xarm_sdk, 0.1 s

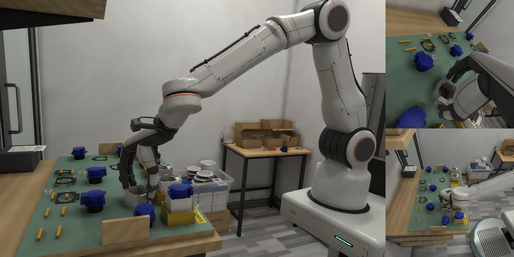R 615 -222 71, 0 0 -100, 28 -96 0, 77, tips 21 18 176, 34 115 178, 9 115 178, -14 57 94, -30 55 85. Base. Camera 835 445 380, -48 -85 -19, -87 48 5
arm.set_servo_cartesian([615.3, -221.7, 71.4, -179.9, 0.1, 16.0])
arm.set_gripper_position(477)
arm.move_thumb(21.1, 17.5, 176.3)
arm.move_index(33.6, 115.3, 178.0)
arm.move_middle(9.4, 115.4, 177.8)
arm.move_ring(-13.8, 56.7, 93.7)
arm.move_little(-30.1, 55.2, 84.6)
base.move(0.0, 0.0, 0.0)

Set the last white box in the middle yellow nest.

arm.set_servo_cartesian([614.9, -221.5, 62.2, -179.9, 0.0, 16.0])
arm.set_gripper_position(419)
arm.move_thumb(21.1, 22.5, 176.2)
arm.move_index(33.6, 110.3, 178.0)
arm.move_middle(9.4, 110.4, 177.8)
arm.move_ring(-13.9, 57.2, 93.2)
arm.move_little(-29.8, 55.1, 84.6)
